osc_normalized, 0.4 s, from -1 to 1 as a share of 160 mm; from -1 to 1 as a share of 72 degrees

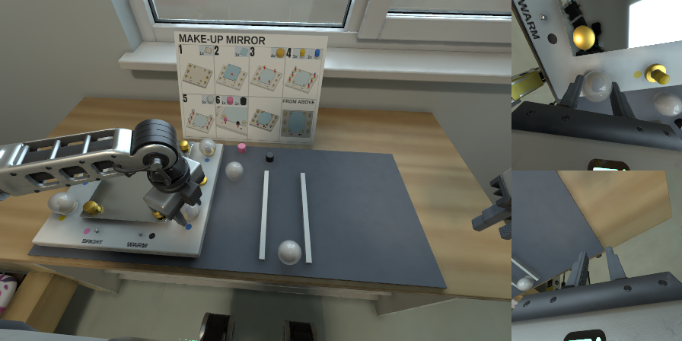R 301 -384 156, 0 0 -100, -30 -96 0, 30. L 338 175 61, 0 0 -100, 93 -36 0, 45. Base. Head 5 52. Camera 116 6 509, 61 5 -79, 8 -100 0

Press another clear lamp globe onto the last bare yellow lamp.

[0.000, 0.000, 0.000, 0.000, 0.000, 0.000, 0.45, 0.000, 0.000, 0.000, 0.000, 0.000, 0.000, -0.13, 0.000, 0.000, 0.000, 0.000, 0.000]
